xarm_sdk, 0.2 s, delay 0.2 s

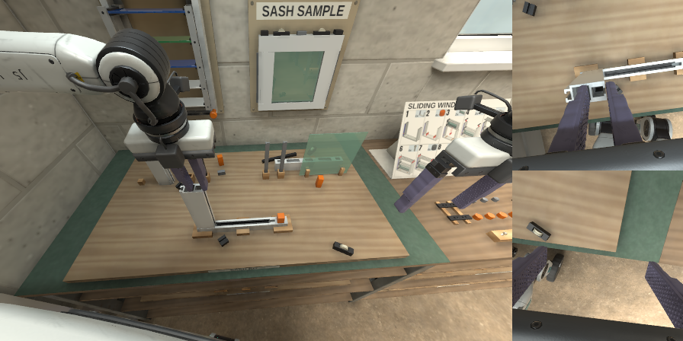R 441 -329 231, 0 0 -100, 24 -97 0, 128. L 390 196 246, 15 3 -99, 24 -97 1, 23. Base. Head 10 46. Camera 149 14 569, 69 12 -72, 18 -98 0
right.set_servo_cartesian([440.6, -329.2, 230.6, 180.0, -0.2, 14.1])
right.set_gripper_position(850)
left.set_servo_cartesian([389.8, 196.1, 246.4, 179.6, -8.6, 14.1])
left.set_gripper_position(150)
base.move(0.0, 0.0, 0.0)
head.move(10.1, 45.8)

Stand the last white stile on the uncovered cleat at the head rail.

right.set_servo_cartesian([440.5, -329.2, 230.6, 180.0, -0.2, 14.1])
left.set_servo_cartesian([398.5, 208.8, 255.4, 179.6, -8.9, 14.1])
head.move(10.0, 45.7)
